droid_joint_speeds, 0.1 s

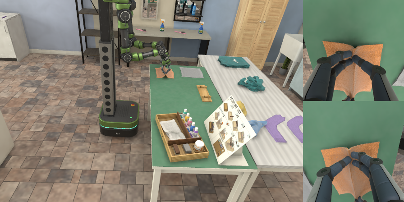R joints -16 -3 104 -10 -65 -163, 497 -123 878, -3 0 -100, -100 0 3, 0, tips 0 -13 145, 12 2 146, -12 3 147. L joints -24 0 102 -17 -65 -154, 497 66 878, -1 0 -100, 100 0 -1, 0, tips 0 5 144, 12 -12 144, -12 -8 147. Torso joints 705. Base. Camera 297 -2155 1866, 3 83 -56, 100 0 7

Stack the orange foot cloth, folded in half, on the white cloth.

[0.00, 0.02, 0.18, 0.02, -0.20, -0.04, 1.00, 0.000, 0.000, 0.000, 0.000, 0.000, 0.000, 0.000, 0.000, 0.000, 0.00, 0.02, 0.18, 0.02, -0.20, -0.06, 1.00, 0.000, 0.000, 0.000, 0.000, 0.000, 0.000, 0.000, 0.000, 0.000, 0.000, 0.000, 0.000, 0.00]
